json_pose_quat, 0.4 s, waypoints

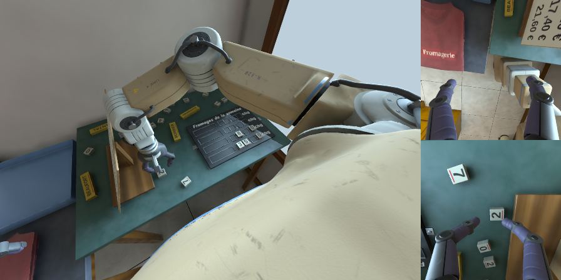R 386 -55 913, -1 0 -100, 24 97 -1, 40, tips 0 -29 146, 0 28 146. L 286 294 1126, 0 0 -100, 0 -100 0, 126, tips 0 75 146, 0 -74 147. Base. Head -40 54. Camera 74 -45 1432, 45 -38 -81, -64 -77 0
{"right": {"position": [0.386, -0.055, 0.913], "rotation": [0.003, -0.121, -0.993, 0.002], "gripper": 0.040, "thumb": [0.000, -0.029, 0.146], "index": [0.000, 0.028, 0.146]}, "left": {"position": [0.286, 0.294, 1.126], "rotation": [0.001, 1.000, 0.001, -0.001], "gripper": 0.126, "thumb": [0.000, 0.075, 0.146], "index": [0.000, -0.074, 0.147]}, "base": [0.000, 0.000, 0.000], "head": [-0.700, 0.936]}

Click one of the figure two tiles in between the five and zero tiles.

{"right": {"position": [0.389, -0.039, 0.906], "rotation": [0.001, -0.088, -0.996, -0.002], "gripper": 0.039, "thumb": [0.000, -0.028, 0.146], "index": [0.000, 0.028, 0.147]}, "left": {"position": [0.286, 0.293, 1.126], "rotation": [0.001, 1.000, 0.001, 0.000]}}
